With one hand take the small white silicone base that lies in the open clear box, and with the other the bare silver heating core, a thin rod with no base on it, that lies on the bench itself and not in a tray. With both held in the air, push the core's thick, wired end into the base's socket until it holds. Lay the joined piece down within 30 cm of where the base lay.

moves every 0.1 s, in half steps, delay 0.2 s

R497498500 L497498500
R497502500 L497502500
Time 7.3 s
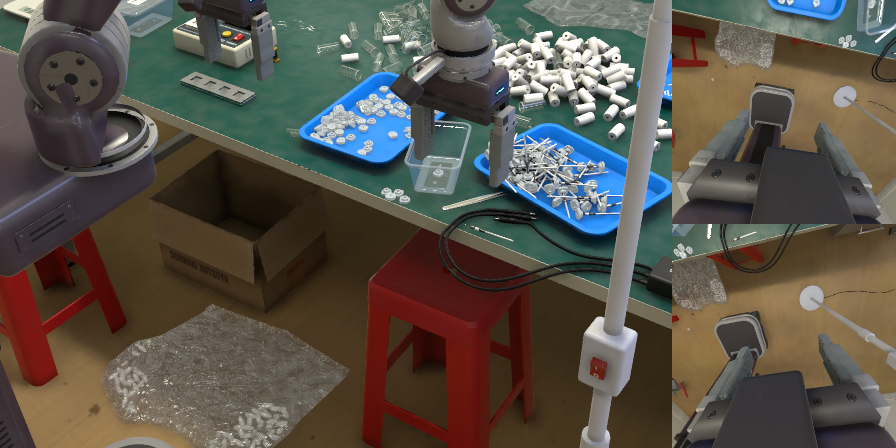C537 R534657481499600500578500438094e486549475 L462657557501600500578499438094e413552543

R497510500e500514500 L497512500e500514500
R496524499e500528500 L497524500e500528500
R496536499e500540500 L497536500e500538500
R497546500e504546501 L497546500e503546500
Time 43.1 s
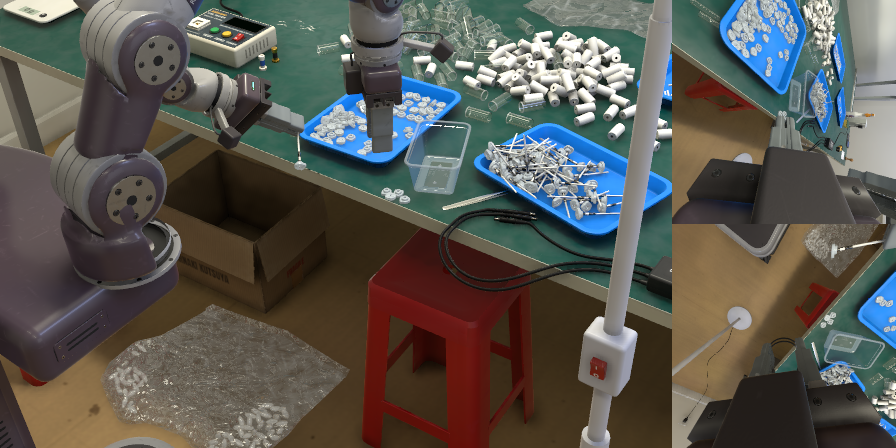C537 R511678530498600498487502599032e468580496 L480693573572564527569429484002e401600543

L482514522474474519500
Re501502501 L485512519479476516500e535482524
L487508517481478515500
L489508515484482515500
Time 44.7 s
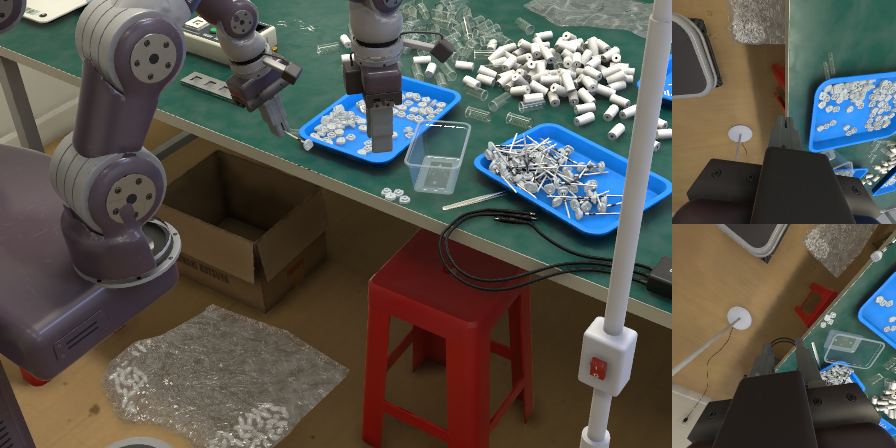C537 R511678530498600498487502599032e468580496 L470706589515599506569485570002e418605561

L531562526
L526554519499496501500
L517540511501500499500
L510530504
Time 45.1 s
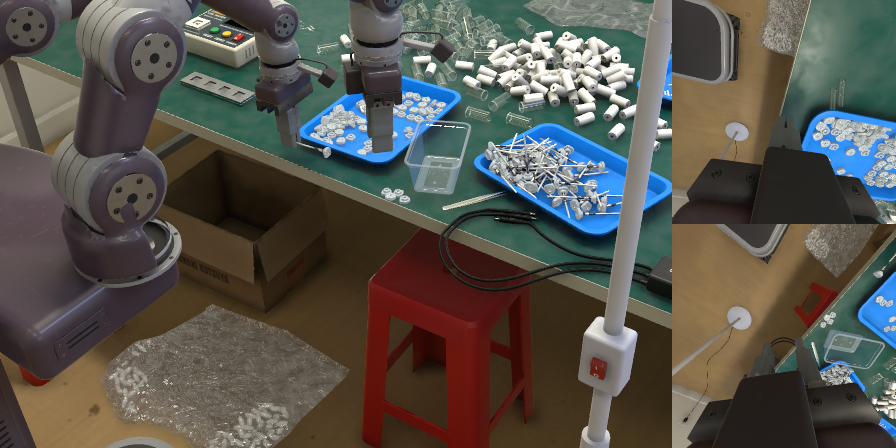C537 R511678530498600498487502599032e468580496 L475718595502600498558500582002e425624566

L504518501
L501510501
L500506500
hold
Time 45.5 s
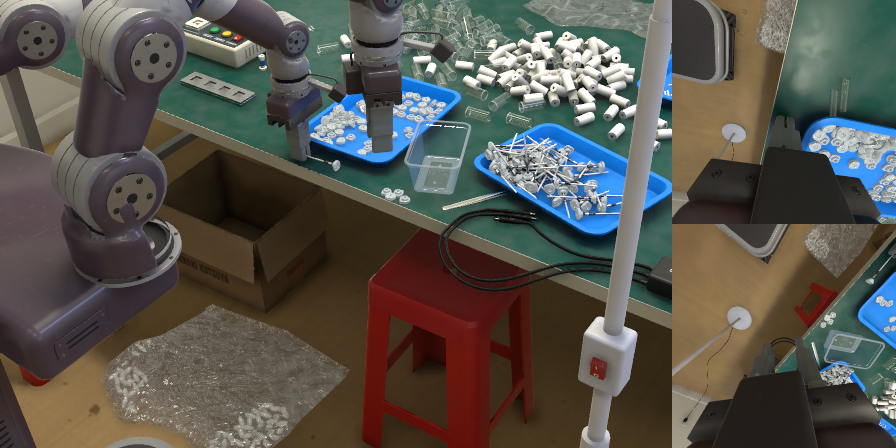C537 R511678530498600498487502599032e468580496 L478723596503600498557500582002e426629567

hold
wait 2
L499502499
L499498499499500499511
hold
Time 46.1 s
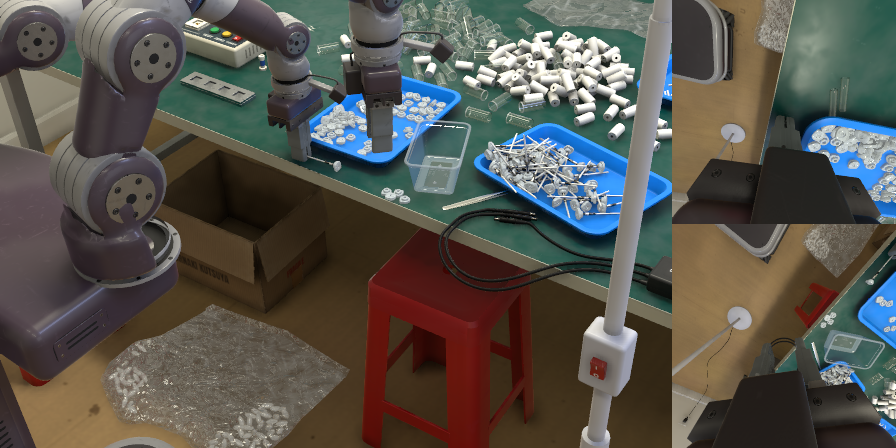C537 R511678530498600498487502599032e468580496 L478723596503600499557500582002e426630567

hold
hold
hold
hold
hold
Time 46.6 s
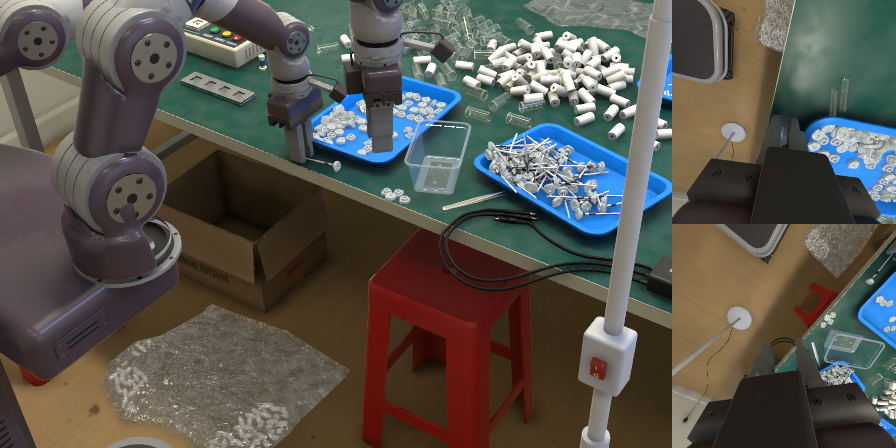C537 R511678530498600498487502599032e468580496 L478723596503600498557500582013e426629567

L496492499
L496482499
L493466496
L487454493
L475442485
L464436480
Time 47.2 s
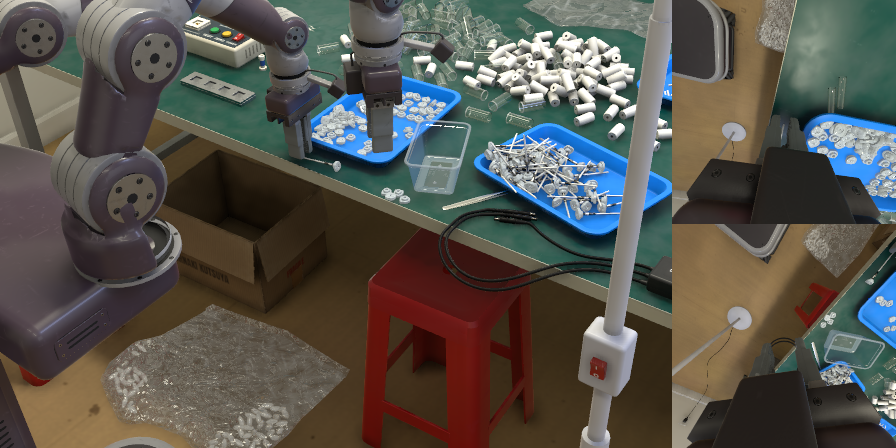C537 R511678530498600498487502599032e468580496 L477719596504600498557500582013e424623566

L455432475
L454436473
L459448476
L470462483
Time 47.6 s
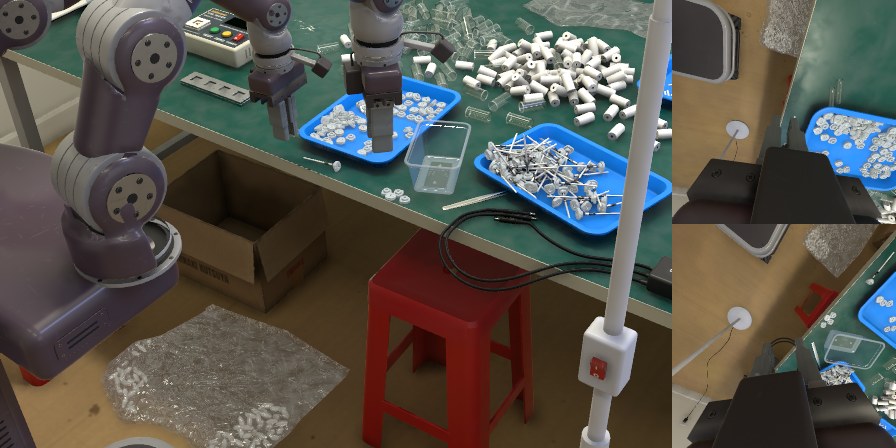C537 R511678530498600498487502599032e468580496 L470706592504600498557499582013e418606563

L481478491
hold
hold
hold
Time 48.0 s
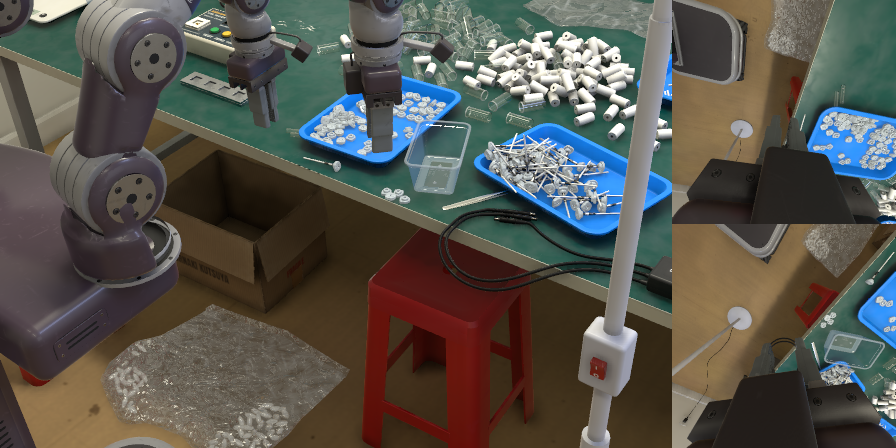C537 R511678530498600498487502599032e468580496 L465700589504600498557499582013e415601561

hold
hold
hold
hold
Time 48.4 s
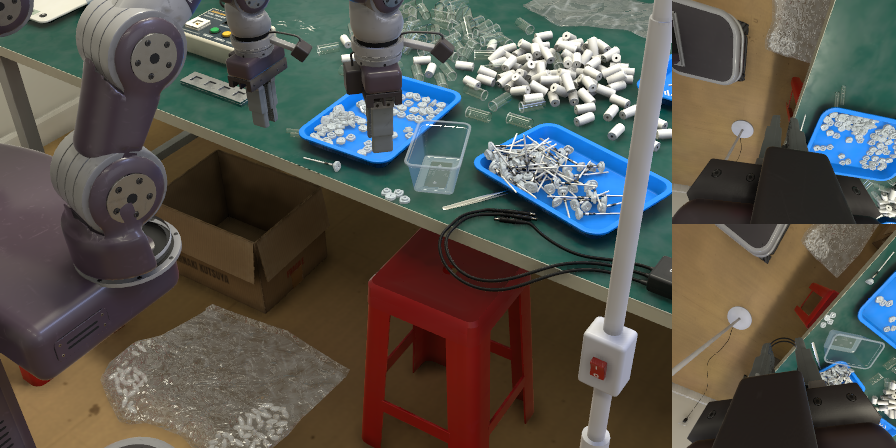C537 R511678530498600498487502599032e468580496 L465700589503600498557500582013e415601561

hold
hold
hold
hold
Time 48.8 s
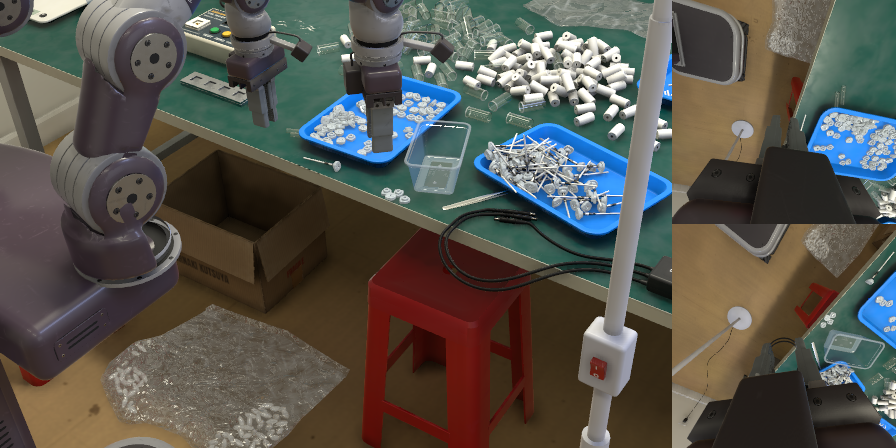C537 R511678530498600498487502599032e468580496 L465700589503600498557500582013e415601561

hold
hold
hold
hold
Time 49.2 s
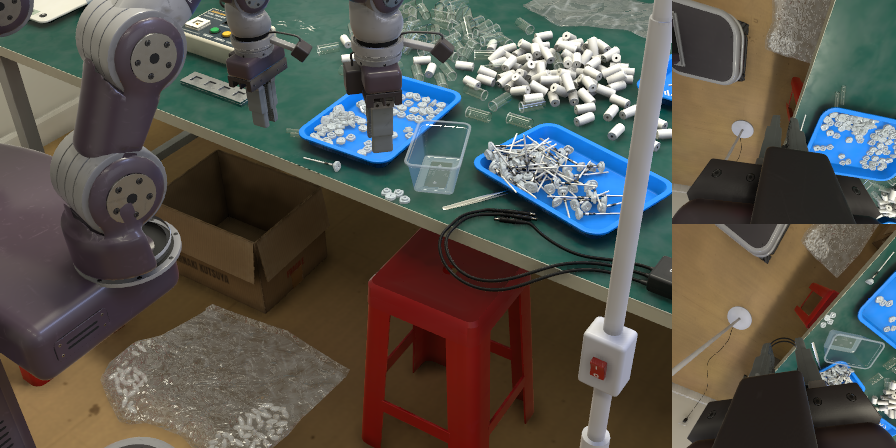C537 R511678530498600498487502599032e468580496 L465700589503600498557500582013e415601561

done
